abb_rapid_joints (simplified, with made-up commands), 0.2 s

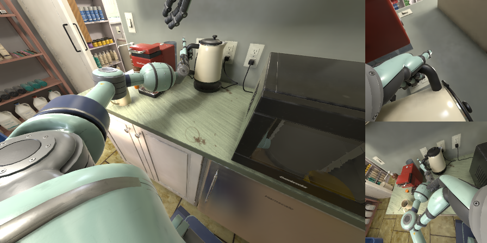R joints 129 -12 -74 74 -81 67 -58, 355 335 418, -27 76 -59, 92 3 -38, 96, tips 15 -12 123, 21 106 124, 4 106 125, -13 107 122. L joints 81 56 -93 70 143 46 40, 782 495 231, 92 -26 28, -25 -97 -9, 0, tips 66 -95 80, 22 -36 64, 5 -35 59, -12 -34 50. Torso joints 382. Camera 115 53 416, 56 46 -68, 63 -78 -1
T_ROB_R: MoveAbsJ [128.8,-12.1,-73.9,73.8,-81.1,67.3,-57.7], v10, fine, tool0;
T_ROB_R: g_MoveTo 96.0;
T_ROB_R: Set_thumb [15.0,-12.0,123.1];
T_ROB_R: Set_index [21.1,105.6,124.2];
T_ROB_R: Set_middle [4.0,106.3,125.3];
T_ROB_R: Set_ring [-12.5,106.7,121.6];
T_ROB_L: MoveAbsJ [81.5,55.6,-92.5,70.3,142.7,46.5,39.8], v10, fine, tool0;
T_ROB_L: g_MoveTo 0.0;
T_ROB_L: Set_thumb [66.2,-95.1,79.6];
T_ROB_L: Set_index [21.8,-35.5,63.6];
T_ROB_L: Set_middle [5.2,-35.0,58.6];
T_ROB_L: Set_ring [-11.8,-34.1,49.8];
Set_torso [382.3];

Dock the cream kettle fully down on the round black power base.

T_ROB_R: MoveAbsJ [128.9,-11.9,-73.9,74.4,-81.2,67.2,-57.2], v20, fine, tool0;
T_ROB_L: MoveAbsJ [81.5,51.6,-91.8,64.6,145.0,47.3,38.7], v150, fine, tool0;
T_ROB_L: Set_thumb [64.6,-96.1,79.3];
T_ROB_L: Set_index [22.1,-39.1,59.2];
T_ROB_L: Set_middle [5.2,-40.0,54.2];
T_ROB_L: Set_ring [-12.1,-37.6,47.8];
Set_torso [383.6];
